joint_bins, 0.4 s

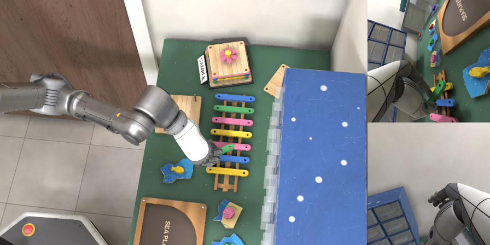R joints 68 59 -43 136 -144 90 -51, 580 -92 397, 53 58 -63, 81 -56 17, 104, tips 9 -10 133, 25 112 135, 7 113 135, -11 113 131. L joints 5 32 -11 121 32 -66 -44, 588 316 67, 48 27 -83, -50 87 -1, 4, tips 16 -36 134, 18 -63 135, 7 -48 69, -11 -46 61. Torso joints 707. Base. Camera 649 -185 1348, -10 41 -90, 99 9 -7

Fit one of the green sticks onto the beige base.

128 128 128 128 128 128 128 255 128 128 128 128 128 128 128 128 128 128 128 128 117 106 140 132 75 115 163 0 128 128 128 128 128 128 128 128 128 128 128 128 128 128 128 128
